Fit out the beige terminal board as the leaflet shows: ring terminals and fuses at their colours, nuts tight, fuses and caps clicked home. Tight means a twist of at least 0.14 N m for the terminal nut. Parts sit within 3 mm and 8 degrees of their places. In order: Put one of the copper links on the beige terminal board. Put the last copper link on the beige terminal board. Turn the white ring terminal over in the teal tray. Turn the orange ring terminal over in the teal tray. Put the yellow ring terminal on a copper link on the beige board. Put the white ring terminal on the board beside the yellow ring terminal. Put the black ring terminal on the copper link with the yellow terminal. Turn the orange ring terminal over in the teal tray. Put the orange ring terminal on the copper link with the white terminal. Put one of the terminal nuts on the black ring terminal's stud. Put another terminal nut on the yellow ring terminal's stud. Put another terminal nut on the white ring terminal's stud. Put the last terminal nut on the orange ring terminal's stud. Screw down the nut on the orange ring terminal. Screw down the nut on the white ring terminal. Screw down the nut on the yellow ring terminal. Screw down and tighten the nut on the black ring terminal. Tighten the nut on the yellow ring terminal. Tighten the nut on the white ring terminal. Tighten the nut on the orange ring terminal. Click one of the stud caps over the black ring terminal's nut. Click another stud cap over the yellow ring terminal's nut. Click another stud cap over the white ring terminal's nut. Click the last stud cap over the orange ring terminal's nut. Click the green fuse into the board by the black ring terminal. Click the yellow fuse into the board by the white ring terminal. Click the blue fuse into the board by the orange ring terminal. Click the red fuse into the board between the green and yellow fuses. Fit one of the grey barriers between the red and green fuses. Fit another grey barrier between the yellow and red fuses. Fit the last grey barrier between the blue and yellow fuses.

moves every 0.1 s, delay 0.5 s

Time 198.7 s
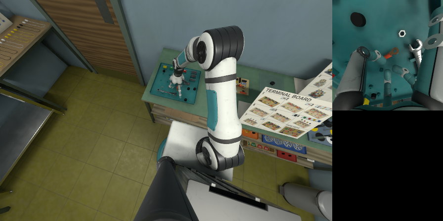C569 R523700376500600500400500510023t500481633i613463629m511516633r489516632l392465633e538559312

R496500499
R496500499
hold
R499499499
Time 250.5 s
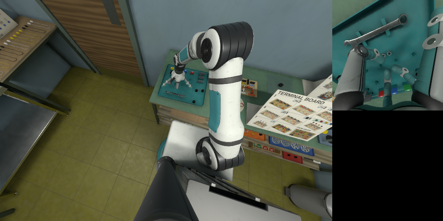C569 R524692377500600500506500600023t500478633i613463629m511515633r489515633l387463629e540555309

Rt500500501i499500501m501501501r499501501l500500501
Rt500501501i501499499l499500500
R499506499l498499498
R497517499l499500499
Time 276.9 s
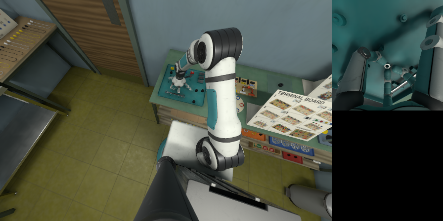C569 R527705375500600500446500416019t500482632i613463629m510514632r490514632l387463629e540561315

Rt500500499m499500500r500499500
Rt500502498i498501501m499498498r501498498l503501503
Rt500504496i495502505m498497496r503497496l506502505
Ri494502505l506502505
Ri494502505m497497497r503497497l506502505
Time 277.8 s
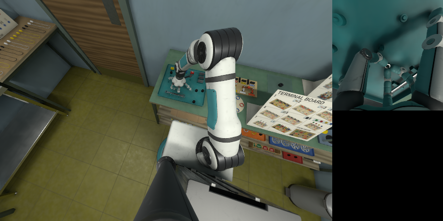C569 R527706375500600500446500416010t500487632i610464631m508510632r493510632l389464631e540561315

R500494499
R500486498i494502504r503497498l506502505
R501478498m498497498r502497498l506502505
R501475499t500503499i499500501m499498499r502498499
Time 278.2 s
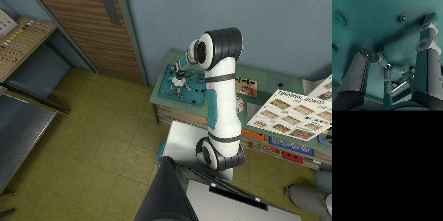C569 R527705375501600500446500416010t500487632i606466636m508511632r493510631l392465634e540561315

R501483499i497501502l502501501
R500493499
Rt500503498i498500501m498497498r502498498l501500500
Ri499500500m497497498r502497498l503501502
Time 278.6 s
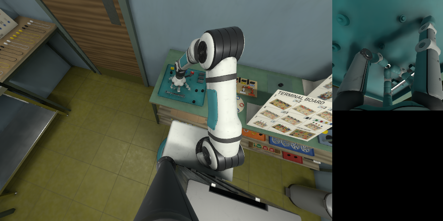C569 R527703375501600500446500416010t500487632i601468639m508511632r493510632l397466638e540560313

Rt500504497i499500500l505501503
Ri498501501l505502503
R502499498i496501502
Ri496501502m497496497r503497497
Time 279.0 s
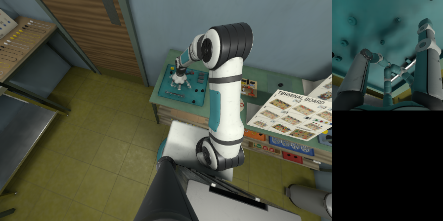C569 R527696375500600500446500416009t500487632i598469641m508511632r493510632l401468640e541556310

Ri496501502l502501501
Ri497501502
Ri497501501l502500501
Rl502500501
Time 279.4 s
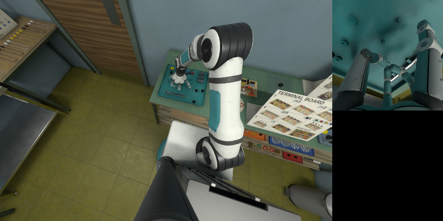C569 R527696375500600500446500416009t500487632i596469642m508511632r493510632l405469643e541556310

R509496499500502500500t500505496
R525491498500506500500
R542485497500509499500r504497497
R554481497500512499500
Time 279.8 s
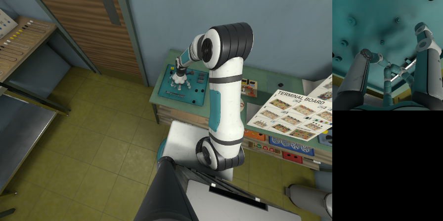C569 R527696375500600500446500416009t500487632i592470644m508510632r493509632l407470644e541556310

R561481497500514499500
R564484497499515499500
R565489497499515498500
R565493497500515498500
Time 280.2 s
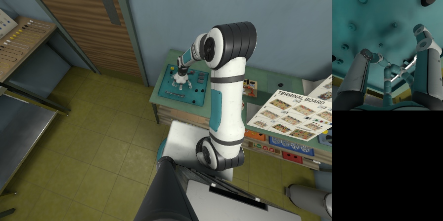C569 R532694374500600500442500418009t500487632i589471645m508511632r493510632l409470645e544554309

R565497497500514498500
R566499497500514498500
R566499496500515498500
R566499496500515498500
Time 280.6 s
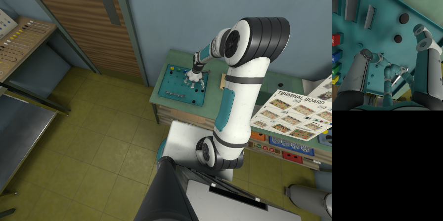C569 R556687374501600499427500431009t500487632i589471645m508510633r494510632l409470645e555549305

R565499496500515497500
R565499497500515497500
R565499497500515498500
R566500497500515498500
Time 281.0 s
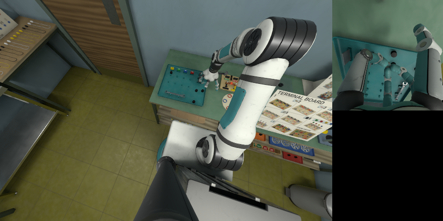C569 R584686373503600498414502449009t500487632i589471645m508510633r494510632l409470645e568550304

R566500497501515498500
R565500497501514497500
R565501497501514497500
R565504497501515498500
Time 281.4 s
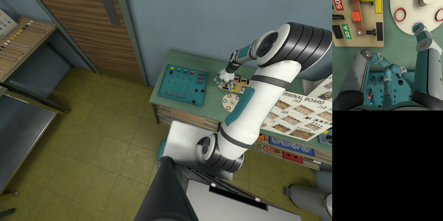C569 R613686371505600497405504470009t500487632i589471645m508510633r494510632l409470645e580554304

R564507497501515498500
R562508497501514497500
R554507497501512497500
R541506498500509498500
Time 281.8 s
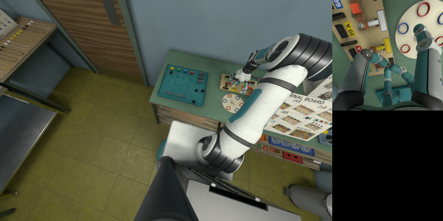C569 R641686370507600497401506491009t500487632i589471645m508510633r494510632l409470645e593561304

R524503499500506499500m496496496r503497497
R509501499
hold
hold
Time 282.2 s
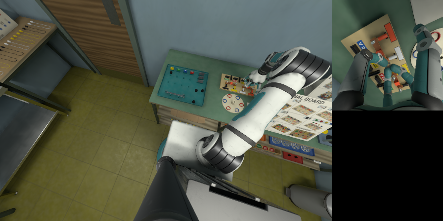C569 R669689369508600496401509513009t500487632i589471645m508510633r494510632l409470645e606575305

R499498500
R499500500
R498504501500499499500
R498506501
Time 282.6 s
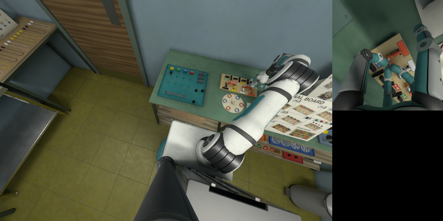C569 R681691368509600495403510523009t500487632i589471645m508510633r494510632l409470645e611584305

R498506500
R499505499
R499505499
R499505499
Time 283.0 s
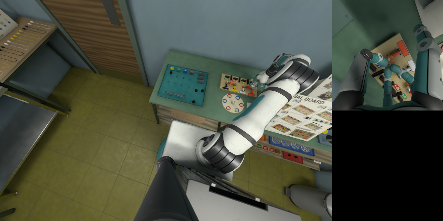C569 R681691369509599495403510523009t500487632i589471645m508510633r494510632l409470645e611584305

R499507499
R499505499
hold
hold
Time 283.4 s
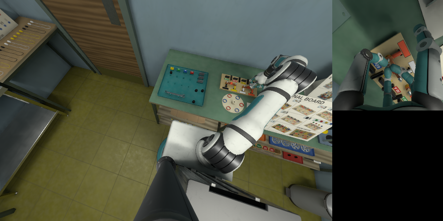C569 R680694369510599495403511522009t500487632i589471645m508510633r494510632l409470645e611585306

hold
hold
hold
R498499500
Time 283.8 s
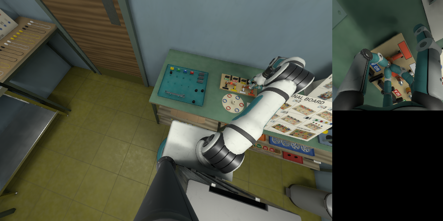C569 R680697369510599495403511522009t500487632i589471645m508510632r494510632l409470645e612587306

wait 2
Rt500503498m498498498r501498499
Rt500501500m500500501r500500501
Rt500499500m500501500r500501500
Rm501501500r499501500
Rt500499499r499502499
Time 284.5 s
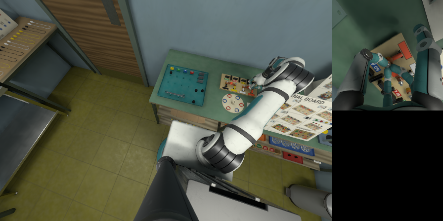C569 R680697369510599495403511522009t500487632i589471645m508510632r494510632l409470645e612587306

Rt500498500m501502500r499502500
Rt500496499m502503500r498503500
Rt500497500i502500499r498503500l499500499
Ri511496494r498503500l489496493
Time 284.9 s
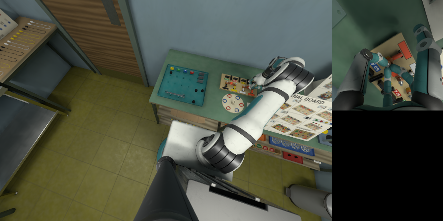C569 R680697369510599495403511522010t500487633i589471645m508511633r493510633l409470645e612587306

Ri516495491l487496492
Ri515495490l487496492
Ri512496491l488496491
Ri508497493r499500500l491497492
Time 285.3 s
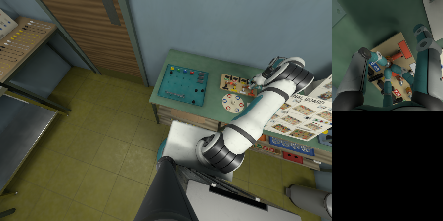C569 R680697369510599495403511522016t500483632i589471645m510513632r492512632l409470645e612587306

Ri506498495l494498494
hold
R499493499
R499484499i501500499l499500499
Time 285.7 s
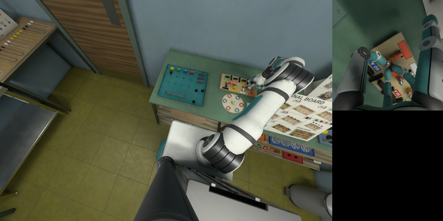C569 R680697369510599495403511522019t500482633i605466636m511514632r490515632l395466636e612587306

R500478499501500501500
R500478499502500504500l499500500
R500483499503500504500
hold
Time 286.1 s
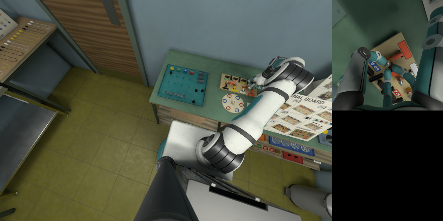C569 R680697369510599495403511522020t500482633i612463630m511514632r489514632l388464630e612587306

R499498499500500501500
hold
hold
Rt500497503i499500502m502503503r498502503l501500502
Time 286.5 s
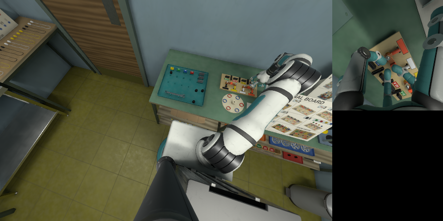C569 R680688369507600497403507522020t500482633i613463629m511514632r489514632l387463629e611583305

Rt500482512i492502506m511515512r490515512l508502506
Rt500461517i483506513m526536518r474536518l517505513
Rt500441511i476508515m534548512r465548512l521507513
Rt500446502i481506510m531543502r469543502l517506509
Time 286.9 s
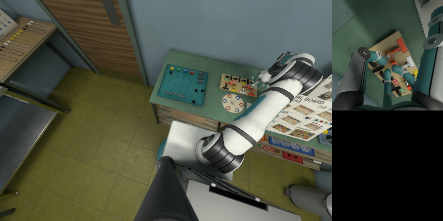C569 R680688369505600498403506522020t500482633i613463629m511514632r489514632l387463629e612582304

Rm520527496r480527496
Rm509513496
hold
hold
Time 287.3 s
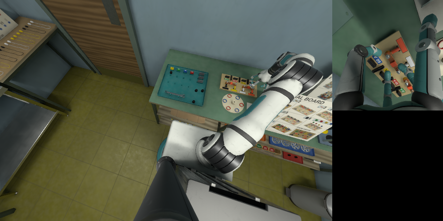C569 R680688369505600498403506522075t500455648i600467640m527537649r473537649l401467641e612582304

R500490499500488501500t500508500i497501500m498498500r502498500l503501500
R500483498500475502500t500512500i494502500m496494500r504495500l507502500
R500490498500465503500t500511500i491503500m495492500r506492500l509503500
R500503497500461504500t500508499i490503499m494492499r506492499l510503499
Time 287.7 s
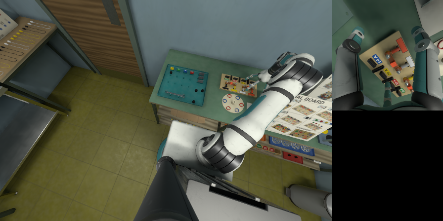C569 R680688369505600498403506522158t500411647i585472647m552572647r448572647l414472647e612582304

R501509498500467503500t500505499i490503499m494492499r506492499l510503499
R501506499501476502500t500505500i490503500m494492500r506492500l510503500
R499503499501487501500t500505500i490504500m494491500r506491500l510503500
Rt500505500i490504500m493491500r507491500l510504500
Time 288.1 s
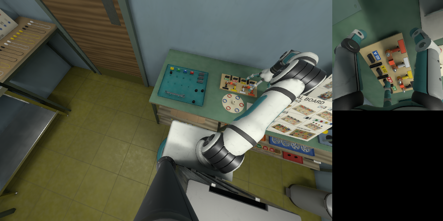C569 R680684369504600499400504498150t500420647i580474647m549568647r450568647l420474647e612581303

Rt500506500i489504500m493490500r507490500l511504500
Rt500507500i489503500m493491500r507491500l511504500
Rt500508500i489503500m493491500r507491500l511503500
Rt500508500i489504500m493491500r507491500l511503500
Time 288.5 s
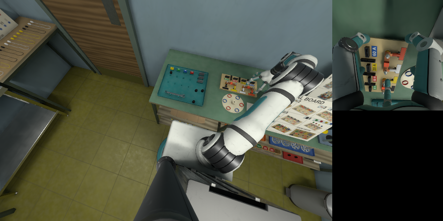C569 R680687369500600500410500455128t500427647i568478647m542558646r458558647l432478647e613583303

Rt500509500i489504500m493490500r507490500l511504500
Rt500508500i489504500m493490500r507490500l511504500
Rt500509500i489504500m493490500r507490500l511504500
Rt500510500i489504500m493490500r507490500l512504500
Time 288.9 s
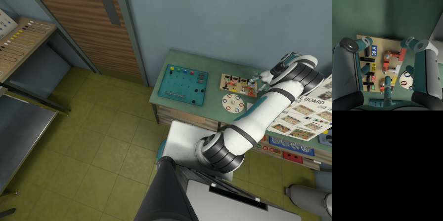C569 R680687369500600500411500454104t500435647i555482647m534547646r466547647l445482647e613583303

Rt500511500i489504500m493491500r507490500l512504500
Rt500511500i488503500m493491500r507490500l512504500
Rt500511500i488503500m493490500r507490500l511503500
Rt500511500i488503500m493490500r507490500l511503500
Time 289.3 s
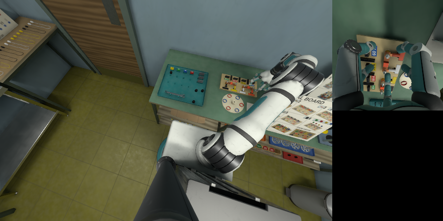C569 R680687369500600500411500455079t500446647i542486647m526536647r474536647l458486647e613583303

Rt500511500i490504500m494491500r503495500l506502500
Rt500511500i495502500m497495500r504495500l506502500
Rt500511500i496502500m498497500l505502500
Rt500509499i498500499m499499499r501499499l502501499
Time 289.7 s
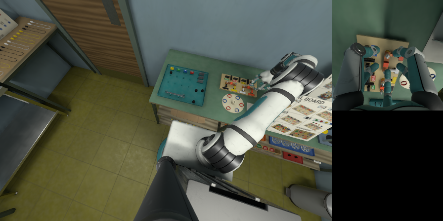C569 R680687369500600500411500455052t500459647i529491647m518525647r482524647l471491647e613583303

Rt500502499i495502498m497496498r503496498l505502498
Rt500501500i499500500m499499500r501499500l501500500
Rt500503500
Rt500502499i499500499m499499499r501499499l501500499
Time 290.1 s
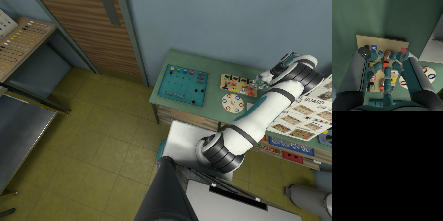C569 R680687369500600500411500455029t500473647i519494647m512516647r488517647l480493647e613583303

Rt500501500i501500500m501501500r499500500l500500499
Ri501500500m501500500r500500499
Rt500501500i498501499m499498499r501498499l502501499
hold
